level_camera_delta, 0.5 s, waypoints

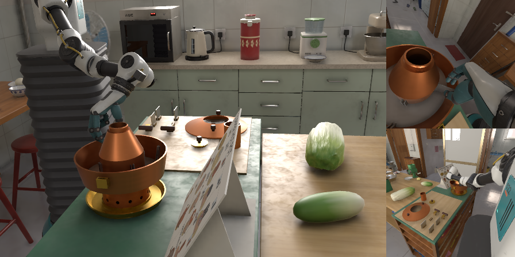R -260 411 1023, 6 98 -21, -88 -4 -47, 21, tips 15 29 124, 24 65 126, 6 66 125, -10 41 58, -22 40 53. Base. Camera 567, -1 36 93, 100 4 0

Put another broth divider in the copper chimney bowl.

R558450591501432502502t500499500i500501499m500501500r500499507l501499506 B500500500
